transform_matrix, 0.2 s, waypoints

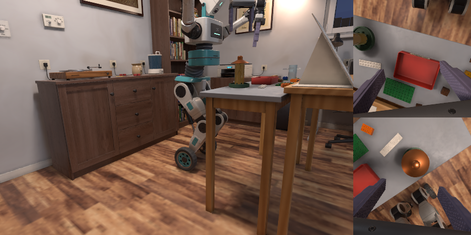R 427 -285 1073, 0 0 -100, -73 -68 0, 106. L 435 6 1022, -1 -23 -97, -33 92 -21, 112. Base. Camera 853 -1544 872, -57 79 -24, 82 58 -3
right matrix: 0.679 -0.734 0.001 0.427 -0.734 -0.679 -0.002 -0.285 0.002 0.001 -1.000 1.073; gripper: 0.106
left matrix: -0.944 -0.331 -0.006 0.435 -0.321 0.920 -0.226 0.006 0.081 -0.211 -0.974 1.022; gripper: 0.112
base: 0.000 0.000 0.000

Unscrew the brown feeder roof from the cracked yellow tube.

right matrix: -0.114 -0.994 0.002 0.429 -0.994 0.114 0.004 -0.289 -0.004 -0.002 -1.000 1.048; gripper: 0.093
left matrix: -0.737 -0.676 -0.002 0.435 -0.588 0.642 -0.491 -0.080 0.333 -0.361 -0.871 0.942; gripper: 0.101
